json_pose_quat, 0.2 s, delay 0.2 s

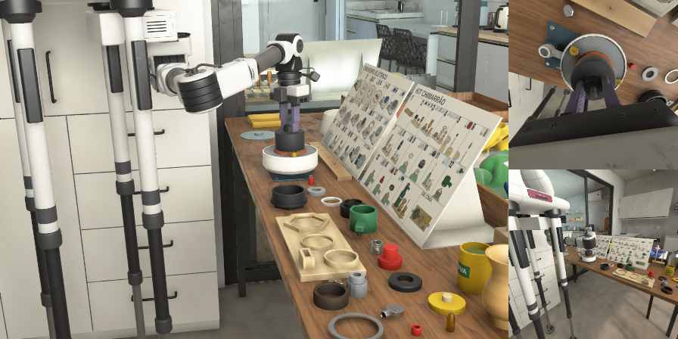R 516 -200 139, 0 0 -100, 28 -96 0, 31. Base. Camera -273 -1662 527, 40 87 -29, 90 -43 -3
{"arm": {"position": [0.516, -0.200, 0.139], "rotation": [0.001, 0.990, 0.140, -0.001], "gripper": 0.031}, "base": [0.000, 0.000, 0.000]}

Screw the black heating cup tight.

{"arm": {"rotation": [0.001, 1.000, -0.013, -0.001], "gripper": 0.021}}
